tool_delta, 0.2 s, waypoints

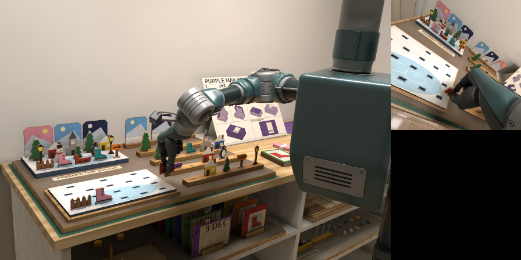R -54 388 1002, 1 100 0, -54 1 84, 0, tips 15 39 124, 16 53 126, 7 44 63, -10 41 57, -21 41 52. Base. Camera 1280, 2 27 96, 100 -6 0

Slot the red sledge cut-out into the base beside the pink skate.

R551495505499501502500t501511496i502488495m500501499r500501499l500501499 B500500500
